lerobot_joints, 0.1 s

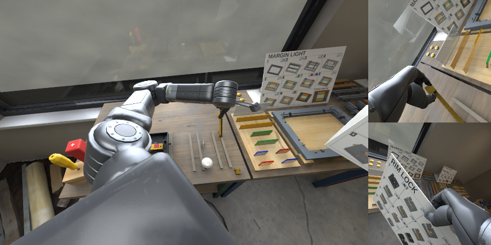R joints 122 42 -73 73 90 -94 16, 542 -248 482, 0 0 -100, 95 31 0, 0, tips 16 43 123, 20 57 125, 4 50 125, -12 49 121, -27 51 109. L joints 57 57 -56 125 37 -104 78, 445 288 113, -5 8 -100, -89 -46 0, 8, tips 15 -31 124, 15 -63 125, 6 -45 62, -10 -43 56, -22 -42 51. Torso joints 258. Base. Head 52 49. Camera 75 62 561, 35 52 -78, 79 -61 -6
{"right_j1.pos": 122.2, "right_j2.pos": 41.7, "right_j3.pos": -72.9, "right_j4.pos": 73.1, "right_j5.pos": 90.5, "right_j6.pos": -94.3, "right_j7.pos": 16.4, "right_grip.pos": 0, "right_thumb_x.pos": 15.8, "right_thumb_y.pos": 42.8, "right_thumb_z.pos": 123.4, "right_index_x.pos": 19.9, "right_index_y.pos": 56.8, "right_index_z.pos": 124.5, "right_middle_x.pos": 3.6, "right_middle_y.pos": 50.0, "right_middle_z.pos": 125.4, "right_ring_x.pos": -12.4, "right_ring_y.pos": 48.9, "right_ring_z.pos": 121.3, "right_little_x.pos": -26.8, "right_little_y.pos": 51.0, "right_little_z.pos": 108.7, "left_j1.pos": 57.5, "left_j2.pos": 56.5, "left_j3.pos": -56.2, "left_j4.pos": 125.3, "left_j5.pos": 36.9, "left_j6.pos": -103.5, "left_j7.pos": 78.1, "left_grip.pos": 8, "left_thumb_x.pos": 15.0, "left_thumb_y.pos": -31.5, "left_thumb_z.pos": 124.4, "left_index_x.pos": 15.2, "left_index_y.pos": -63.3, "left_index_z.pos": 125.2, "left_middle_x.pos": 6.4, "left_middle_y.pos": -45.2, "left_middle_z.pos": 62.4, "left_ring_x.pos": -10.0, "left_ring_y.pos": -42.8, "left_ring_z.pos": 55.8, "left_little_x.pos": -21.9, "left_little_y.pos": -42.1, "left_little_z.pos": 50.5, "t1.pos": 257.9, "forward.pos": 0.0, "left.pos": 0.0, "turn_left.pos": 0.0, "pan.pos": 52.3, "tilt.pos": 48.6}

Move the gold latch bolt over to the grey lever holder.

{"right_j1.pos": 122.4, "right_j2.pos": 41.7, "right_j3.pos": -72.9, "right_j4.pos": 73.1, "right_j5.pos": 90.5, "right_j6.pos": -94.4, "right_j7.pos": 16.4, "right_grip.pos": 0, "right_thumb_x.pos": 10.1, "right_thumb_y.pos": 74.2, "right_thumb_z.pos": 105.3, "right_index_x.pos": 19.8, "right_index_y.pos": 37.2, "right_index_z.pos": 115.3, "right_middle_x.pos": 5.8, "right_middle_y.pos": 29.7, "right_middle_z.pos": 111.1, "right_ring_x.pos": -12.4, "right_ring_y.pos": 49.2, "right_ring_z.pos": 121.3, "right_little_x.pos": -26.7, "right_little_y.pos": 50.9, "right_little_z.pos": 108.7, "left_j1.pos": 59.4, "left_j2.pos": 49.3, "left_j3.pos": -59.6, "left_j4.pos": 122.4, "left_j5.pos": 34.4, "left_j6.pos": -110.8, "left_j7.pos": 85.2, "left_grip.pos": 0, "left_thumb_x.pos": 16.5, "left_thumb_y.pos": -52.4, "left_thumb_z.pos": 117.3, "left_index_x.pos": 18.4, "left_index_y.pos": -43.5, "left_index_z.pos": 118.3, "left_middle_x.pos": 6.4, "left_middle_y.pos": -45.3, "left_middle_z.pos": 62.5, "left_ring_x.pos": -10.1, "left_ring_y.pos": -43.0, "left_ring_z.pos": 55.7, "left_little_x.pos": -21.5, "left_little_y.pos": -42.1, "left_little_z.pos": 50.4, "t1.pos": 257.6, "forward.pos": -0.1, "left.pos": 0.0, "turn_left.pos": 0.0, "pan.pos": 52.3, "tilt.pos": 48.6}
